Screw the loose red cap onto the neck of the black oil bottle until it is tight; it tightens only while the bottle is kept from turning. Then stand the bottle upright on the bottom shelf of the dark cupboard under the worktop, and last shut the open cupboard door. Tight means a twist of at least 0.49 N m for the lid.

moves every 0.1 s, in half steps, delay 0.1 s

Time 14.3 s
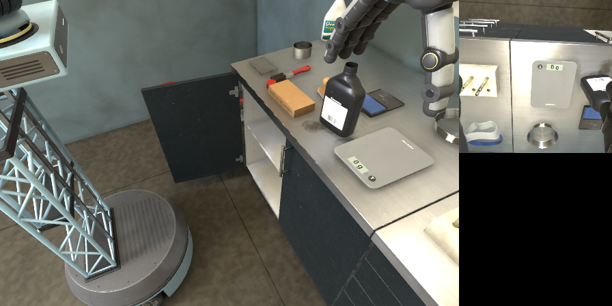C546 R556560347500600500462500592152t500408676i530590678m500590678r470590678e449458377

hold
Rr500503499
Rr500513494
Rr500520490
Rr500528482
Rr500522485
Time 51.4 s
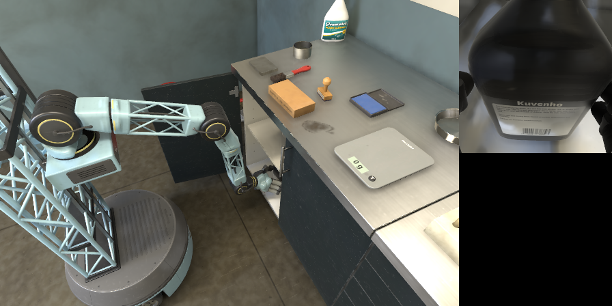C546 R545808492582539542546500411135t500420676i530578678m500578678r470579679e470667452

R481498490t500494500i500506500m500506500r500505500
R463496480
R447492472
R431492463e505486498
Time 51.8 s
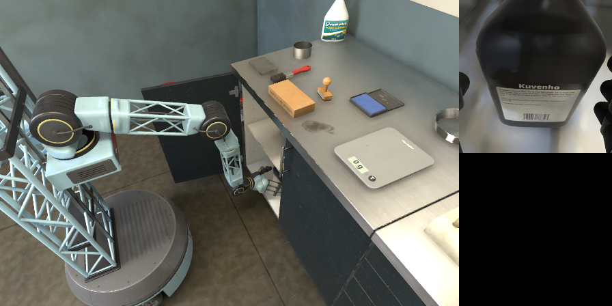C546 R536806487582539542546500411147t500414676i530584678m500584678r470584679e472664450

R420492459
R409492453
R403492448
R399492448e501506489
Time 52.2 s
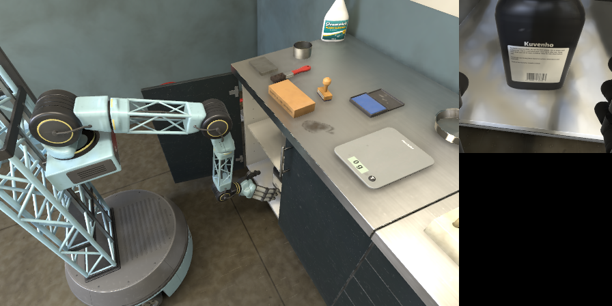C546 R516805476582540542546500411147t500414676i530584678m500584678r470585679e473662448

R397492447e498512492
R408492451e499512490
R426494460
R449498473
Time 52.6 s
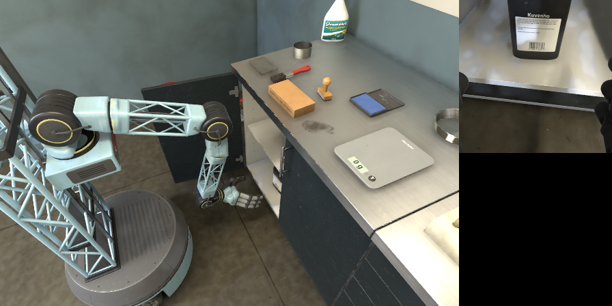C546 R497803467582540542546500411147t500414676i530584678m500584678r470585679e473664446

R467498482
R482500491
hold
hold
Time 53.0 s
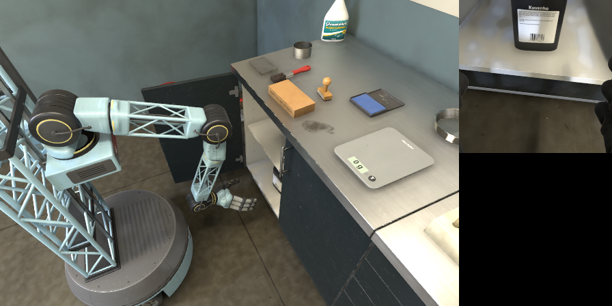C546 R494803465582539542546500411147t500414676i530584678m500584678r470585679e473665445

hold
hold
R500494500
R500484500e498484504
R500472500e498472504
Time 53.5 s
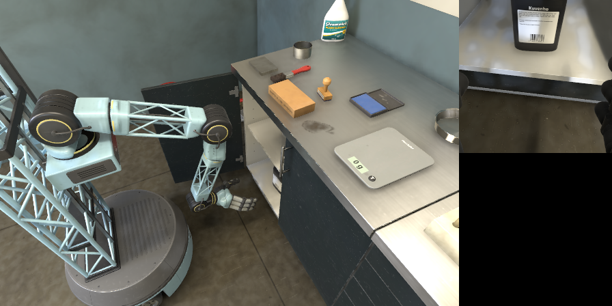C546 R494800465582539542546500411147t500414676i530584678m500584678r470585679e473664446

R500460500e500462500
R500452500e503452499
R502448501e502448501
R500452500e500452500
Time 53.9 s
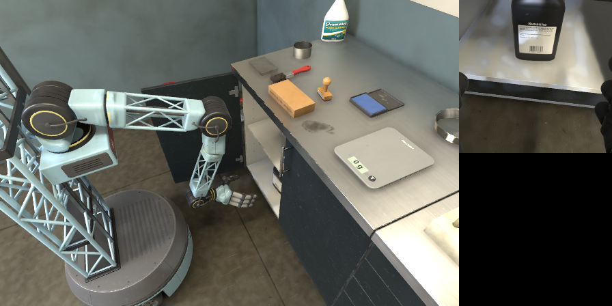C546 R494790465582539542546500411147t500414676i530584678m500584678r470585679e473654446

R500454500e500454500
R500456500e500456500
R500458500e500458500
R500458500e500460500
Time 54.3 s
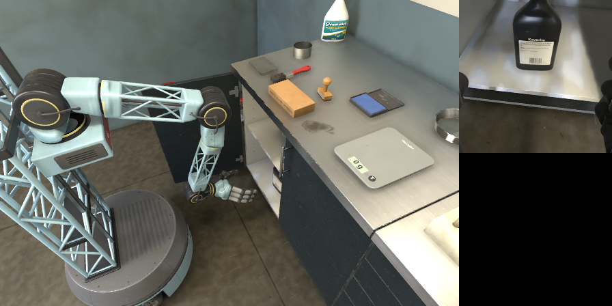C546 R494781465582539542546500411147t500414676i530584678m500584678r470585679e473644446

R500458500e500460500
R500460500e500460500
R500462500e498462499
R500458500e500458500
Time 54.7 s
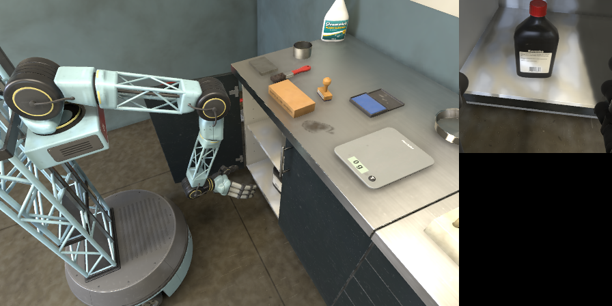C546 R494771465582539542546500411147t500414676i530584678m500584678r470585679e473635446

R500460500e500460500
R500462500e500462500
R500466500e498466499
R500476500e496476500
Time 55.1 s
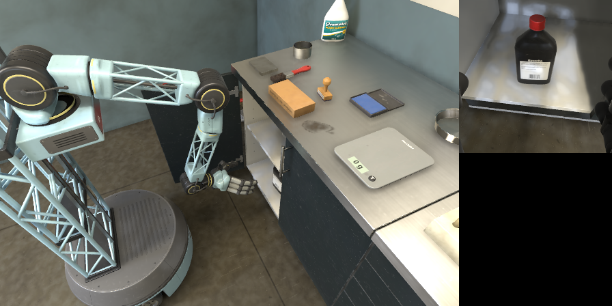C546 R494763465582539542546500411147t500414676i530584678m500584678r470585679e473627446

R500490500
hold
hold
hold
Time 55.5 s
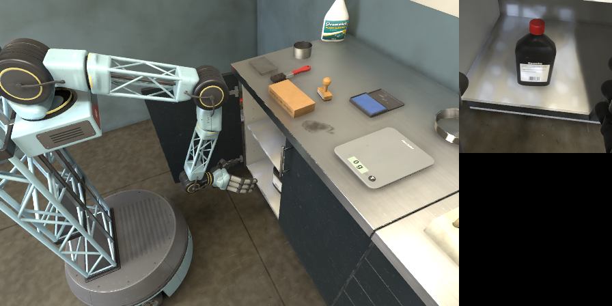C546 R494763465582539542546500411147t500414676i530584678m500584678r470585679e473626446

hold
R498488504499502502500t500501500i500498500m500499500
R495474509501506503500t500505500i500495500m500495500r500496500
R492452514501510507500i500495500
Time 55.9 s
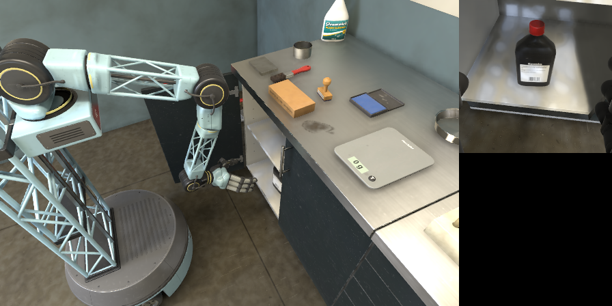C546 R494760466582540541544501410144t500416676i530582678m500583678r470584679e473623446

R489432521499516511500i500495500m500495500
R487408529500522513500t500502500i500495500m500496500r500497500e521396511
R484394534501526514500i500495500m500496500r500497500
R483386536500526516500t500502500i500495500m500496500r500497500
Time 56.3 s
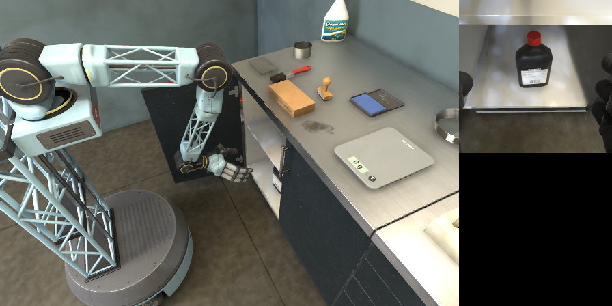C546 R491742472583548528530504405134t500419677i530575678m500576678r470579679e478602447

R482382538499528518500t500503499i500495500m500496500r500497499
R481380540499528518500t500503499i500495500m500496500r500497499
R481378540499528518500t500503500i500495500m500496500r500496500e493364501
R482378538499530518500t500503500i500495500m500496500r500495500e484360505
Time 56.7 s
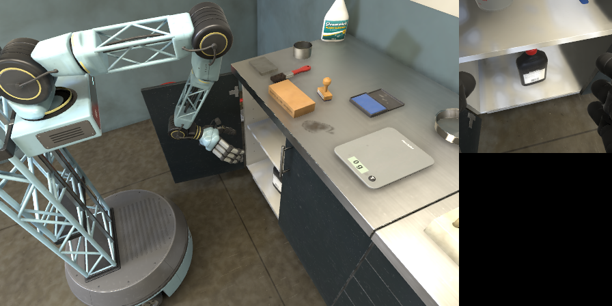C546 R486713480579561508506506400125t500423676i530569678m500571678r470574678e479573447

R483376541499530518500t500504500i500495500m500495500r500495500
R483376541499530518500t500504500i500495500m500495500r500495500
R481378540499530518500t500504500i500495500m500495500r500495500
R480378541499528518500t500504500i500495500m500495500r500495500
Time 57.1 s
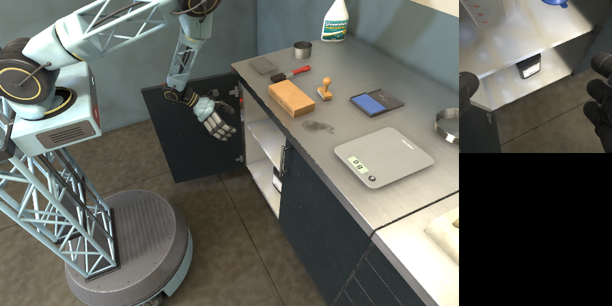C546 R482687488570570492483505402115t500427676i530563678m500566678r470568678e472543446

R477378547501528519500t500504500i500495500m500495500r500495500e450380487
R468382555501526519500t500504500i500495500m500495500r500495500e448394490
R456390565499522518500t500505500i500495500m500495500r500495500e449412502
R443404576500516516500t500505500i500495500m500495500r500495500e453434516
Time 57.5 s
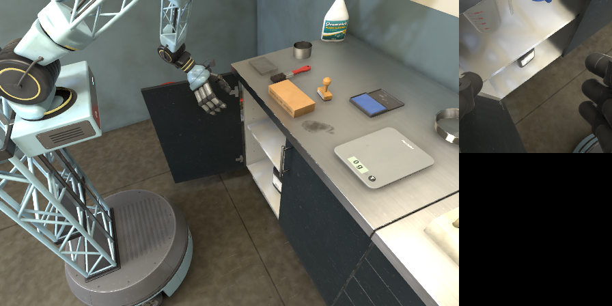C546 R475666498560578481467503406107t500431676i530558678m500561678r470563678e461520445

R432420584501510514500t500505500i500495500m500495500r500495500e461454527
R423438588500504513500t500505500i500495500m500495500r500495500e469474540
R416458593501498512500t500505500i500495500m500495500r500495500e473490554
R412472596502492508500t500505500i500495500m500495500r500495500e476502562
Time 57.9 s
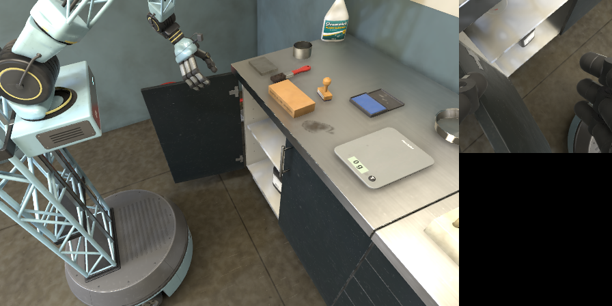C546 R458652517551583480464500407096t500436676i530552678m500555678r470557678e454513453

R409480594502490505500t500505500i500495500m500495500r500495500e476510569
R409484594502488505500t500505500i500495500m500495500r500495500e476514571
R407490593502488505500t500505500i500495500m500495500r500495500e476516571
R417504583502490505500t500505500i500495500m500495500r500495500e478524570
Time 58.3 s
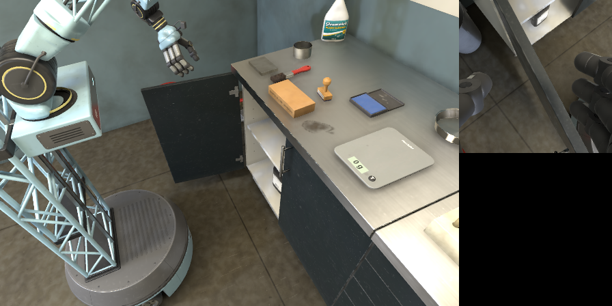C546 R438648537549586485472499404085t500441676i530547678m500549678r470552678e448516469

R435528565503492504500t500505500i500495500m500495500r500495500e487538566
R458558544503494504500t500505500i500495500m500495500r500495500
R481576522t500505500i500495500m500495500r500495500
R494582506502498501500t500505500i500495500m500495500r500495500
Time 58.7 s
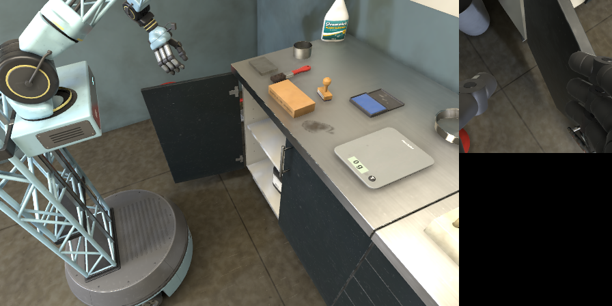C546 R428659547548587487476499403074t500447676i530541678m500544678r470546678e447526482

R500580500t500505500i500495500m500495500r500495500
R501568498t500505500i500495500m500495500r500495500
R498546499t500505500i500495500m500495500r500495500
R499524497t500505500i500495500m500495500r500495500
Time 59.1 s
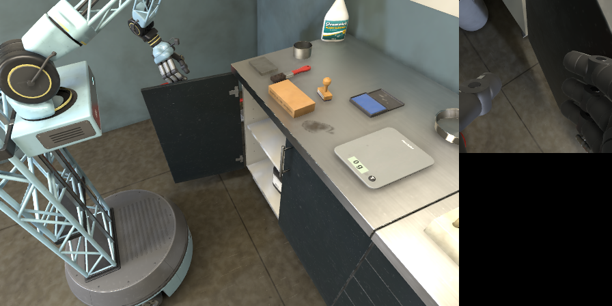C546 R428674548548587488476500403063t500452676i530536678m500538678r470540678e448536488

Rt500505500i500495500m500495500r500495500e507512499
Rt500505500i500495500m500495500r500495500
Rt500505500i500495500m500495500r500495500
Rt500505500i500495500m500495500r500495500
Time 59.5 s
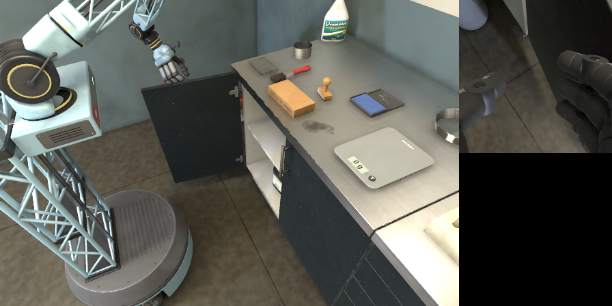C546 R428675547548587488477500403051t500458676i530529678m500532678r470534678e449538488

Rt500505500i500495500m500495500r500495500
R500500500t500505500i500495500m500495500r500495500
Rt500505500i500495500m500495500r500495500
Rt500506500i500495500m500495500r500495500
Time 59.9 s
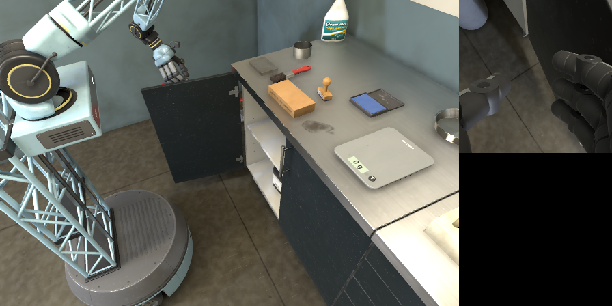C546 R428675547548587488477500403042t500462676i530524678m500527678r470529678e449538488

Rt500506500i500495500m500495500r500495500
Rt500506500i500495500m500495500r500495500
Rt500506500i500495500m500495500r500495500
Rt500506500i500495500m500495500r500495500
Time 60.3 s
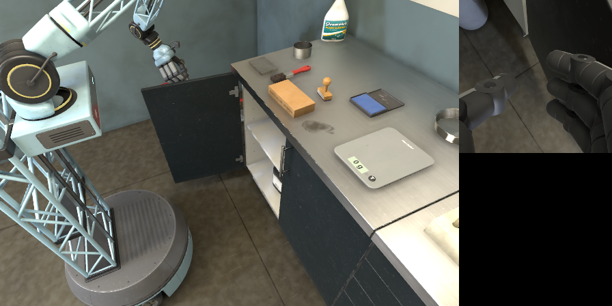C546 R428675547548587488477500403028t500469676i530518678m500520678r470523678e449538488

Rt500506500i500495500m500495500r500495500
Rt500506500i500495500m500495500r500495500
Rt500506500i500495500m500495500r500495500
Rt500506500i500495500m500495500r500495500
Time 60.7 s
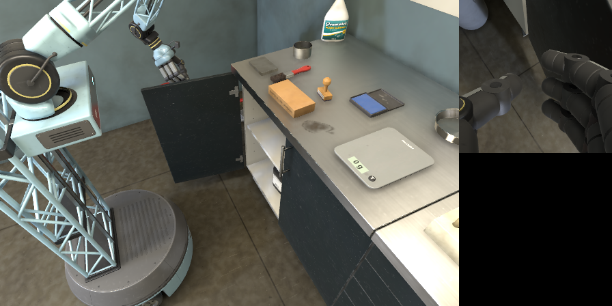C546 R428675547548587488477500403017t500475676i530513678m500515678r470518678e449538488

Rt500506500i500495500m500495500r500495500
Rt500506500i500495500m500495500r500495500
Rt500506500m500495500r500495500
Rt500506500m500495500r500495500
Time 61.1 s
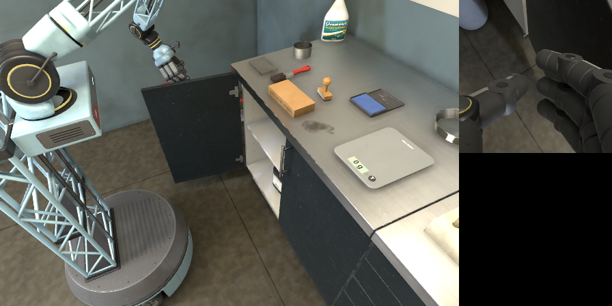C546 R428675547548587488477500403003t500483676i530507678m500509678r470511678e449538488

Rt500506500r500495500
R501500494t500506500r500496500
R502500483t500506500
R506498464500498500500t500503498i500499499m500498499r500498499
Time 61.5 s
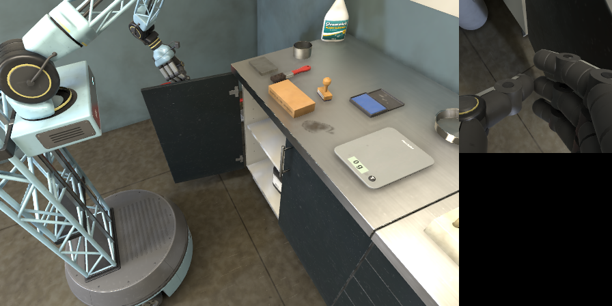C546 R428675545548587489477500403000t500488677i530507678m500508679r470507678e449537487

R509498446498496499500t500505498i500498499m500497499r500497499
R512500431499496497500t500503498r500498499
R513500425i500499500r500499500
R516500420499498497500t500503499e518482458
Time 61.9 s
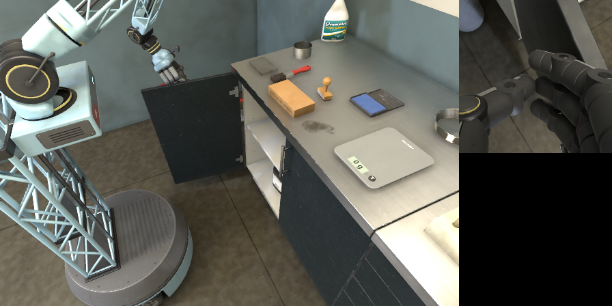C546 R431675530550586489479500402000t500488676i530503677m500508679r470505677e452532480

R518500421499496497500
R522502421499494497500
R530500414499494497500
R540500408499494497500e523478435
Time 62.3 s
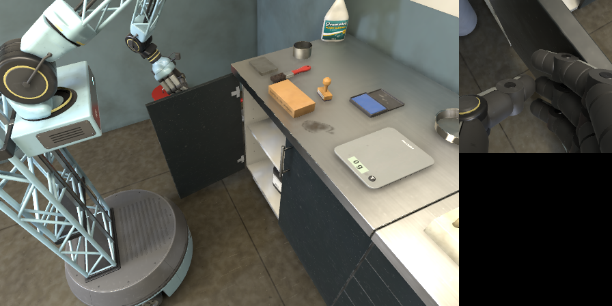C546 R435675515552585491483500401000t500488676i530503677m500508679r470505678e455528470

R549500408499494497500e524480429
R558500413497494496500e521480427
R564500419498494495500
R570504424499494490500
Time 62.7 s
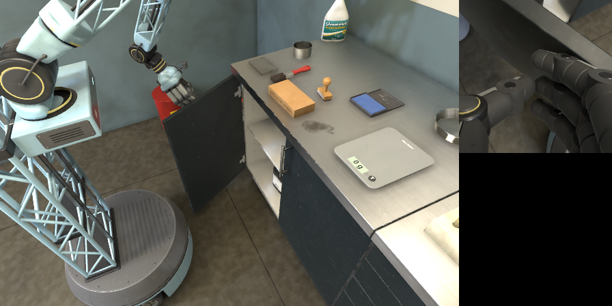C546 R447675496554584493488500401000t500488676i530504677m500508679r470505678e460523454

R576508430499494486500
R581512439498494483500
R586514446499494481500e523520462
R588514454500494479500e525526466
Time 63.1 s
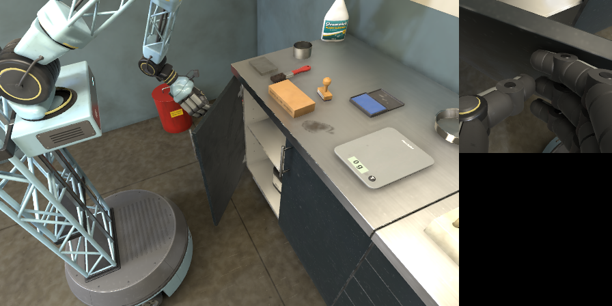C546 R465677483564577496493500400000t500488676i530504677m500508679r470505678e464525444

R593514462498494478500e524530472
R596516470498492478500m500497499e520532479
R598518478499492477500e520536484
R593518488500494479500
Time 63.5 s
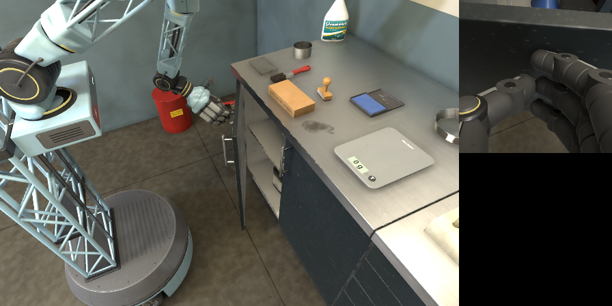C546 R486680476575566499498500400000t500488676i530504677m500508679r470505678e469531439

R582516496501496482500
R569516503500496487500m500498499
R558514506501496489500
R553512508500496491500t500502499
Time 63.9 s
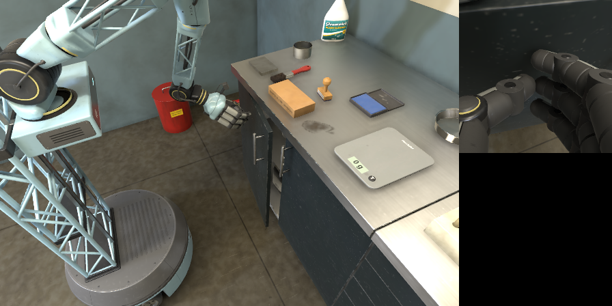C546 R503684476582557501502500400000t500488676i530504677m500508679r470505678e472537438

R552512510500496491500
R545512508501496494500
R535508507500498496500
R520504504500498496500m500497499
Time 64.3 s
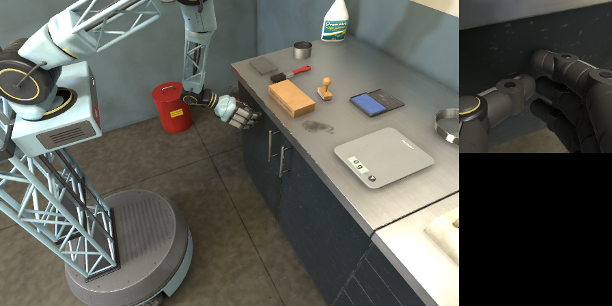C546 R512686477584554503504499400000t500488676i530505677m500508679r470505678e473541438

hold
R508500502
hold
Rt500503499
R502498501
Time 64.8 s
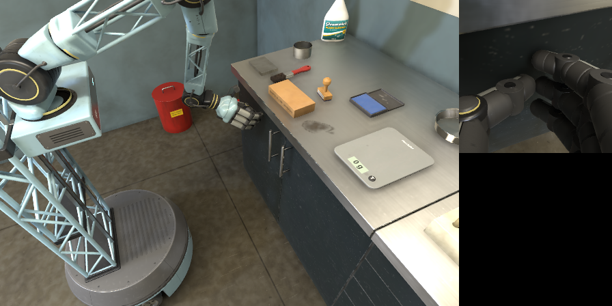C546 R512686477585552503504500400000t500488676i530505677m500508679r470505678e473542438

R493494501
R473488495t500499500i500505501m500501500r500504501
R448482490t500480502i500520503m500517502r500523503
R426474485t500461501i500536502m500532501r500542502
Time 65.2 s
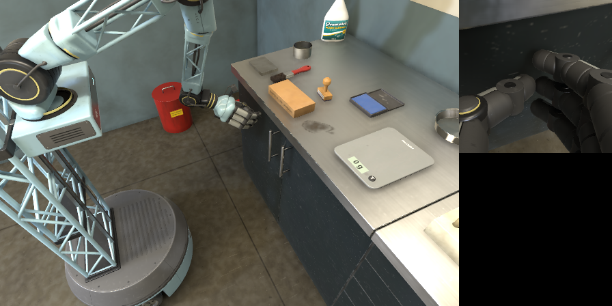C546 R506684476585553504504500400003t500485676i530510678m500511679r470511679e473540438

R410470481i500540501m500537500r500545500
R408470480t500468498i500528499r500531498
R420474484t500482498i500520498m500520498r500516498
R440480488m500512498
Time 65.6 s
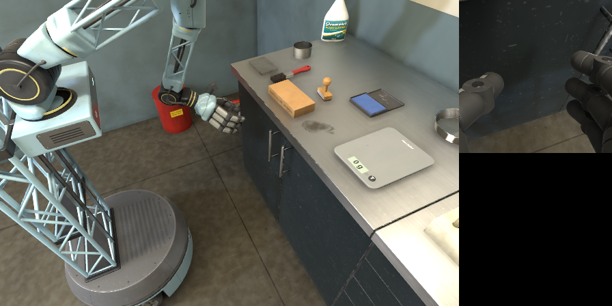C546 R486677472585553504505500400082t500445676i530551679m500550679r470554679e471537440

R461486493r500502499
R480492496
R491498500
R498500499
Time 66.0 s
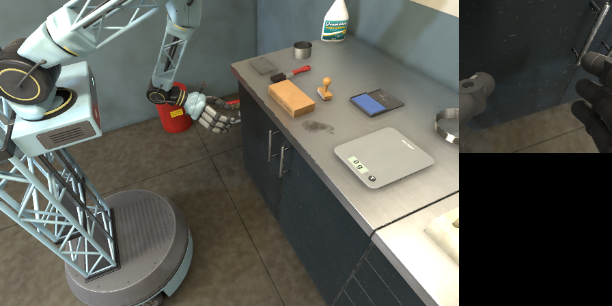C546 R482676471585553504505500400089t500443676i530555678m500555678r470555678e471537441

hold
hold
hold
hold
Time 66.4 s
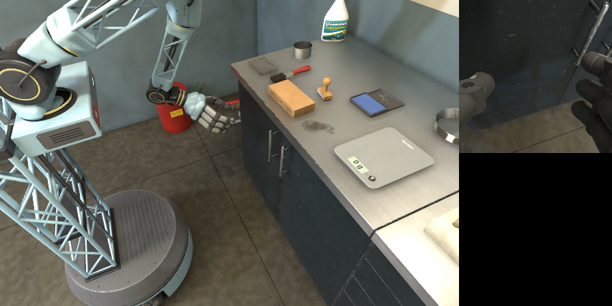C546 R482676471585553504504500400089t500443676i530555678m500555678r470555678e471537441

hold
hold
hold
hold
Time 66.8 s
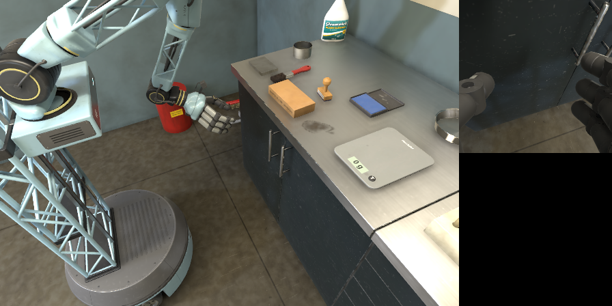C546 R482676471585553504504500400089t500443676i530555678m500555678r470555678e471537441

hold
hold
hold
hold
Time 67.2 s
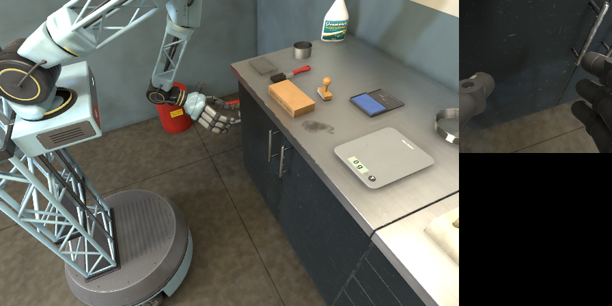C546 R482676471585553504504500400089t500443676i530555678m500555678r470555678e471537441

done
